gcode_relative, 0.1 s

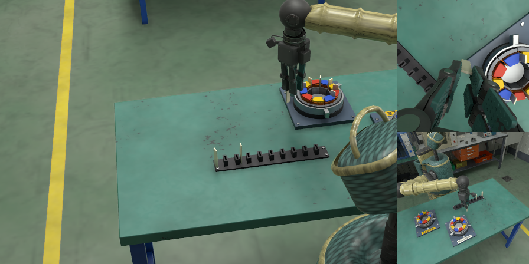R 726 -311 160, -1 1 -100, 16 -99 -1, 16. Base. Camera -492 737 1234, 68 -40 -61, -54 -84 -6

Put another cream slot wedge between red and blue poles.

G91 G1 X6.2 Y-19.0 Z-0.7 A0.0 B0.2 C-5.3 S0.0
